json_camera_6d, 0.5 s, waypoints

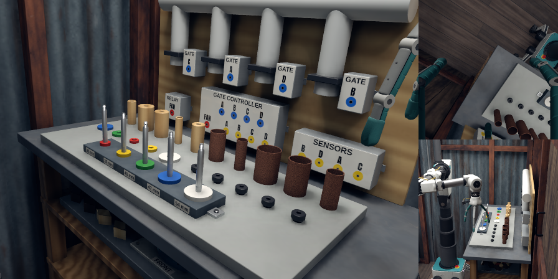R 245 -7 346, -7 94 32, -74 -27 61, 175, tips 0 -96 200, 83 48 200, -83 48 200. Base. Camera 1196, 7 -94 -32
{"arm": {"position": [0.245, -0.007, 0.346], "rotation": [-0.666, 0.193, -0.720, -0.742, -0.269, 0.614], "gripper": 0.175, "thumb": [0.000, -0.096, 0.200], "index": [0.083, 0.048, 0.200], "middle": [-0.083, 0.048, 0.200]}, "base": [0.000, 0.000, 0.000]}

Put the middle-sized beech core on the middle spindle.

{"arm": {"position": [0.247, -0.006, 0.344], "rotation": [-0.666, 0.193, -0.720, -0.742, -0.271, 0.613], "gripper": 0.175, "thumb": [0.000, -0.096, 0.200], "index": [0.083, 0.048, 0.200], "middle": [-0.083, 0.048, 0.200]}, "base": [-0.010, 0.012, 0.043]}
